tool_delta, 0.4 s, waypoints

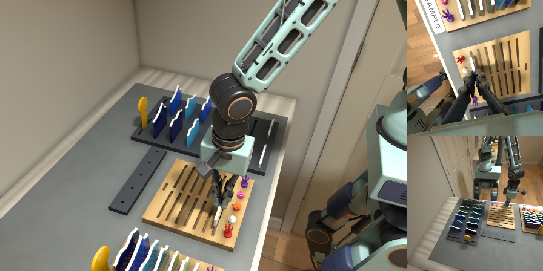R 63 591 468, 1 100 1, -95 0 33, 5. Base. Camera 688, 2 65 76, 100 -4 0

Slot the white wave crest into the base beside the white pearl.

R512500512500501500495
